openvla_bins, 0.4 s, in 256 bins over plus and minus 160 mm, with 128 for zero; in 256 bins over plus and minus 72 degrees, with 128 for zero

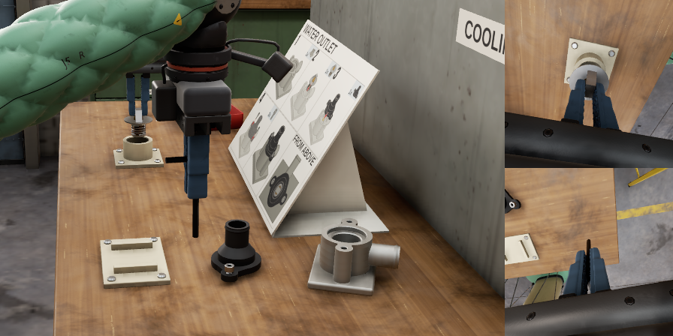R -61 18 894, -3 94 34, 27 34 -90, 6. L -215 -112 1563, -3 94 34, -98 3 -18, 12. Base. Camera 543, 4 -94 -34

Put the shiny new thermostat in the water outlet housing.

128 128 128 128 128 128 0 159 116 72 128 133 129 0 128 128 128
